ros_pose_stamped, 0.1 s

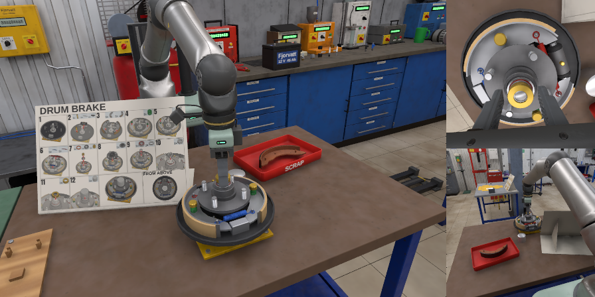R 710 19 146, 0 0 -100, -95 32 0, 46. Camera 1232 -169 487, -84 31 -44, 37 93 -6
pose: {position: {x: 0.7102, y: 0.0192, z: 0.1458}, orientation: {x: 0.583, y: -0.813, z: 0.001, w: 0.001}}
gripper: {position: 0.0456}

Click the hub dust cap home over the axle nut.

pose: {position: {x: 0.7102, y: 0.0192, z: 0.1518}, orientation: {x: 0.583, y: -0.813, z: 0.001, w: 0.001}}
